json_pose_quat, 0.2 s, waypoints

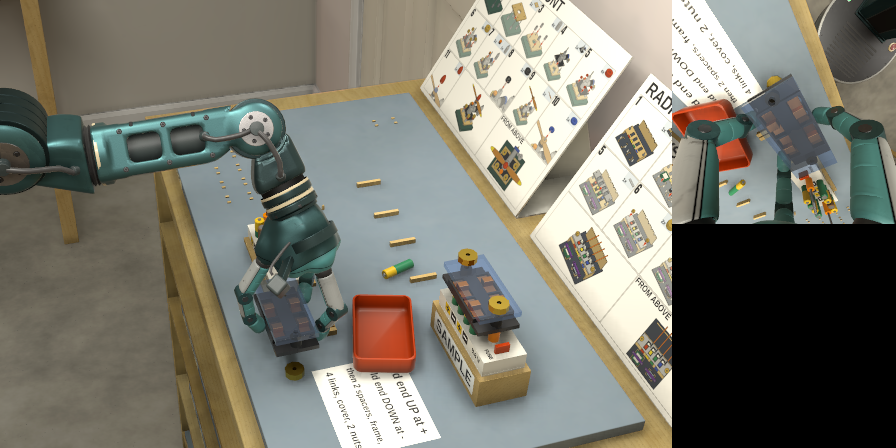R 430 -278 910, -2 2 -100, -7 100 2, 64, tips 0 -37 152, 39 23 153, -32 19 152. Base. Camera -174 -954 1737, 56 57 -61, 72 -69 2
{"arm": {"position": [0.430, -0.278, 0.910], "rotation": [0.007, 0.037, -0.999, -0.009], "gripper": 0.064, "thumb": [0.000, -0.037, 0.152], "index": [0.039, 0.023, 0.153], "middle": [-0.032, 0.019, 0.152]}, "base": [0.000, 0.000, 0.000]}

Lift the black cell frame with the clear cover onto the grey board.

{"arm": {"position": [0.424, -0.285, 0.881], "rotation": [0.007, 0.037, -0.999, -0.008], "gripper": 0.049, "thumb": [0.001, -0.037, 0.152], "index": [0.030, 0.019, 0.152], "middle": [-0.029, 0.021, 0.152]}}
